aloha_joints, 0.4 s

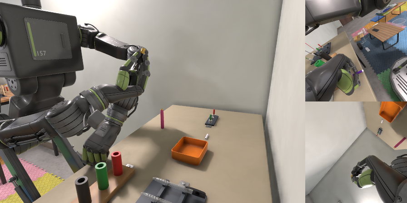R joints 21 10 -11 88 121 -52 90, 541 -53 1076, 17 47 87, 38 78 -50, 3, tips 15 37 124, 23 54 125, 6 57 125, -10 42 58, -22 42 52. L joints 70 7 -107 72 109 -38 -39, 391 -113 759, -17 0 -99, 3 100 -1, 0, tips 17 -36 106, 19 -53 108, 7 -45 63, -10 -43 56, -22 -42 51. Torso joints 418. Base. Camera 786 -435 1087, -47 84 -27, 88 48 -4
[1.221, 0.119, -1.862, 1.258, 1.906, -0.658, -0.679, 0.00, 0.017, -0.036, 0.106, 0.019, -0.053, 0.108, 0.007, -0.045, 0.063, -0.010, -0.043, 0.056, -0.022, -0.042, 0.051, 0.363, 0.173, -0.196, 1.529, 2.105, -0.915, 1.569, 0.04, 0.015, 0.037, 0.124, 0.023, 0.054, 0.125, 0.006, 0.057, 0.125, -0.010, 0.042, 0.058, -0.022, 0.042, 0.052, 0.418, 0.000, 0.000, 0.000]

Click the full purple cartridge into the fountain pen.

[1.303, 0.200, -1.861, 1.387, 1.900, -0.671, -0.614, 0.00, 0.018, -0.040, 0.104, 0.019, -0.048, 0.105, 0.007, -0.045, 0.063, -0.010, -0.043, 0.056, -0.021, -0.041, 0.051, 0.362, 0.173, -0.196, 1.530, 2.105, -0.915, 1.570, 0.00, 0.014, 0.043, 0.122, 0.023, 0.052, 0.124, 0.006, 0.052, 0.123, -0.011, 0.042, 0.058, -0.021, 0.041, 0.053, 0.418, 0.000, 0.000, 0.000]
